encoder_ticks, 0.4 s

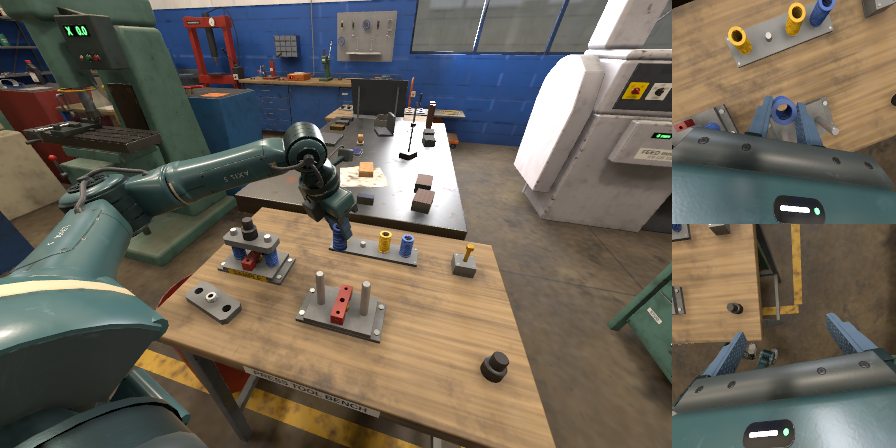R joints 73 72 -47 125 -91 93 28, 418 -280 243, 40 17 -90, 38 -92 0, 110. L joints 78 61 -68 112 -102 84 29, 490 258 166, 35 -12 -93, -33 -94 0, 31. Torso joints 404. Base. Camera 105 45 489, 71 41 -57, 50 -86 0
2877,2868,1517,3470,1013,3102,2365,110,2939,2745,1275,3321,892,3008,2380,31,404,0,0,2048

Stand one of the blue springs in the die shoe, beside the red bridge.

2877,2868,1517,3470,1012,3102,2365,110,2942,2843,1310,3525,924,3056,2543,23,404,0,0,2048
